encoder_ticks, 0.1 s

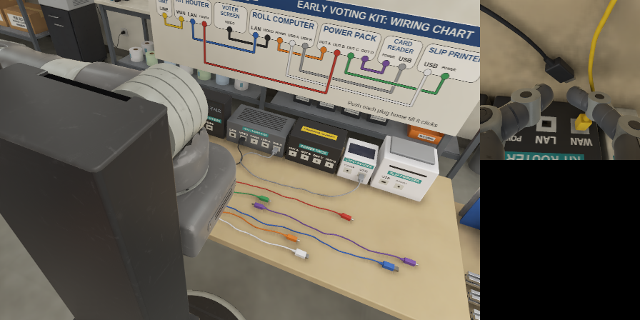R joints -89 92 -60 99 -52 -41 66, 579 376 43, 48 9 -87, -15 99 3, 13, tips 0 -19 176, 30 124 157, 0 17 178, -30 118 163. Torso joints 929. Base. Camera -259 -245 775, 71 25 -66, 38 -92 6
1040,3099,1363,3169,1457,1581,2802,13,0,-19,176,30,124,157,0,17,178,-30,118,163,929,0,0,2048

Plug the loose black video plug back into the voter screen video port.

1078,3071,1349,3166,1446,1482,2725,29,0,-27,176,30,125,157,0,25,178,-30,125,157,928,0,0,2048
